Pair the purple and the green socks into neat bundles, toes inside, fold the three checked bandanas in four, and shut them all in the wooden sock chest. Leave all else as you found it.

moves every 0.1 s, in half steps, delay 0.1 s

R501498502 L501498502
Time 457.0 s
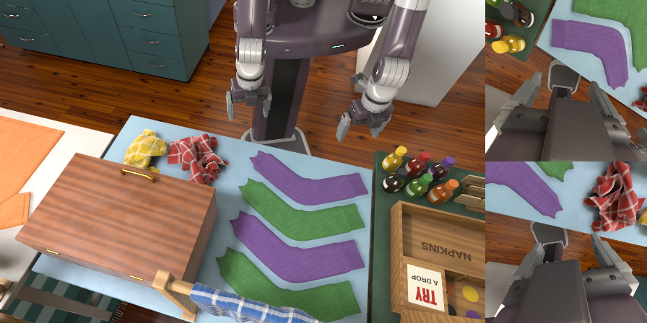C556 R508669405500600500402500482094e509547432 L586670388500600501402500483094e594560432

B503500495
B512499483
B524497467
B536496452
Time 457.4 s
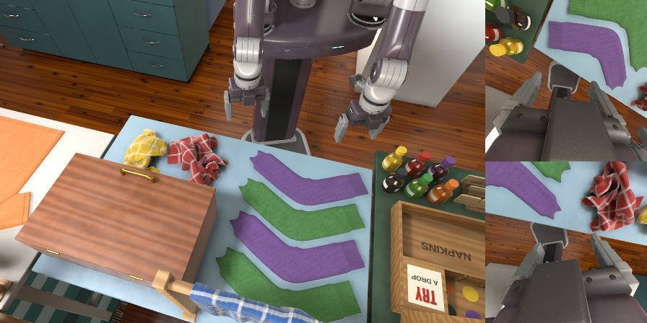C556 R504669404500600500401500487094e507547429 L582670383500600500401500488094e592560426

B544494441
B550493433
B552492429
B551493430
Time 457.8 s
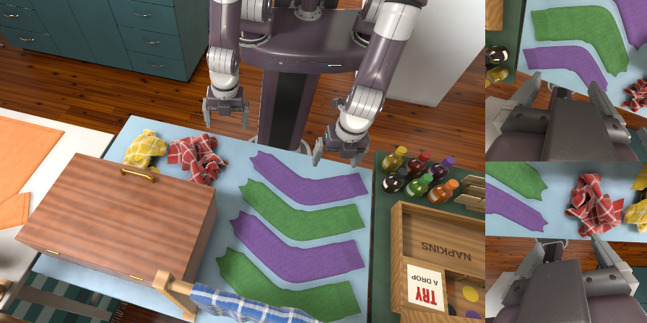C556 R488669393500600500400500506094e495547419 L560670358500600501400500506094e578560400

B547493435
B540495444
B530496457
B519498473
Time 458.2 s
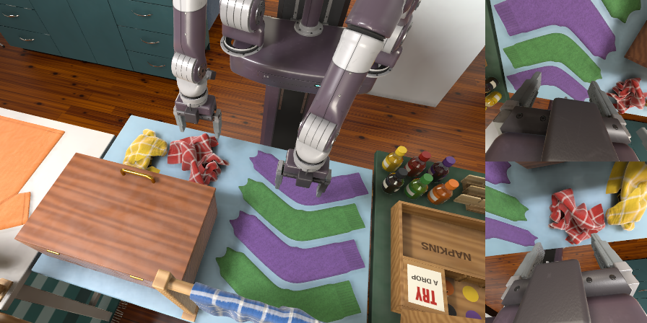C556 R471670388500600501403500523094e483547414 L536671342501600501403500523094e562559380

hold
hold
hold
hold
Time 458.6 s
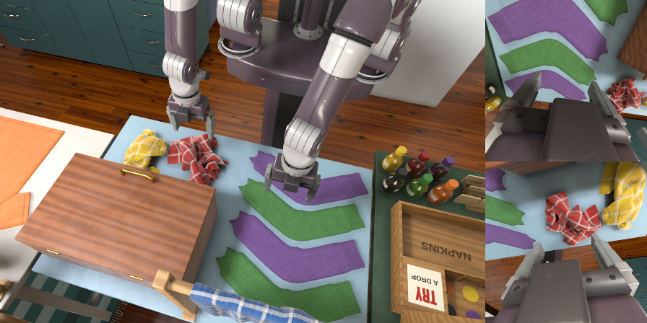C556 R470669389500600500403500524094e482547413 L534670342500600501403500525094e560559378

hold
hold
hold
hold
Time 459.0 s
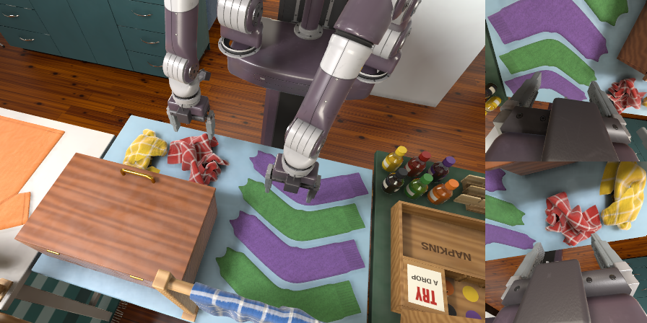C556 R469669388500600500403500524094e482547413 L534670341500600501403500525094e559560378

R504498502500500500460 L504498502500500500460
R512498490500502500460 L515502495500498500460
R526498472500506500460 L528508484500494500463
R549500450500510500500 L553516470500490500500
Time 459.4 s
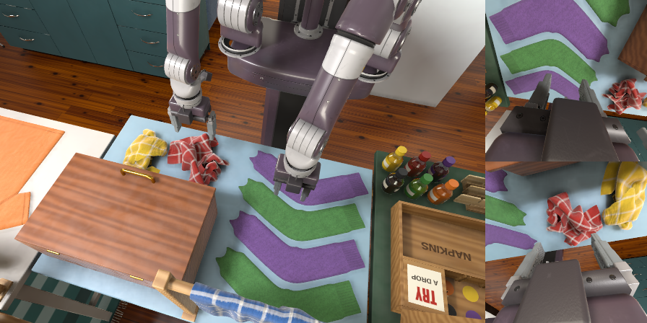C556 R472669385500600501404500526094e483548411 L536671339500600501403500523050e561560377

R567502431500514500500 L574522457500486500500
R578504422499516498500 L586526449498484501500
R579508418499518498476 L586528449497484500500
R573510423497518500500 L581530453499484498500
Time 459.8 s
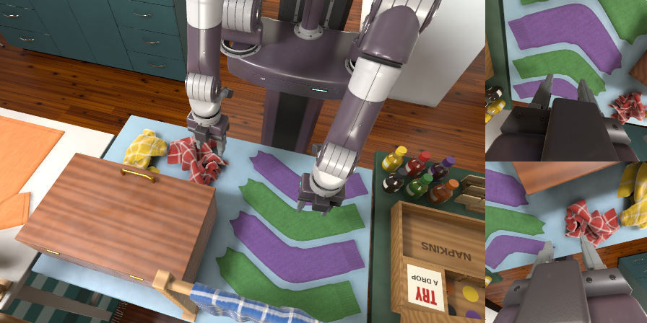C556 R485670372500600501407499536054e490550405 L551676331500600501401499514050e567563371

R569512427497518500500 L575530456499482498500
R562514431497518497500 L571532460497482500500
R556518436497520497500 L564532463497482500500
R549522441499520498500 L556532467499482498500
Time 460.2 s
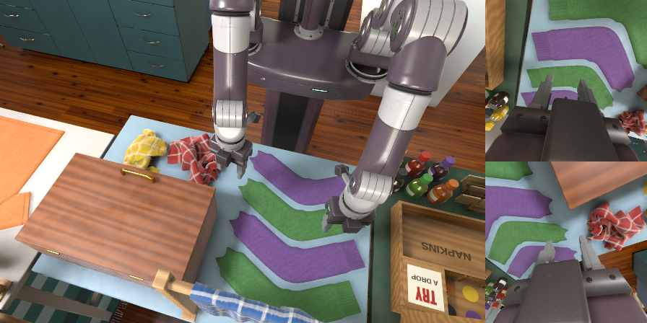C556 R500674355500600501413499550050e500558393 L568684320499600501400499499050e578571362

R542522445499518498500 L549532471499482498500
R535524451499518498500 L540534476499482498500
R527526455497518500500 L534534481497482500500
R517528464497518500500 L524532487497484500500
